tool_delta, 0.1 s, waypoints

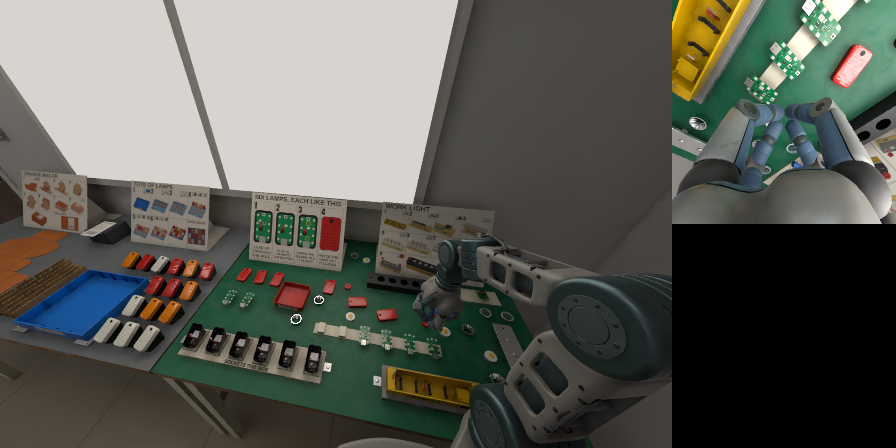R 285 613 388, 0 100 1, 22 -1 98, 11, tips 0 -13 158, 16 0 157, 0 17 157, -16 0 157. Base. Camera 711, 0 57 82, 100 0 0

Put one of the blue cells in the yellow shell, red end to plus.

R500500500501500499489t500506500i495500500m500495500r505500500 B500500500
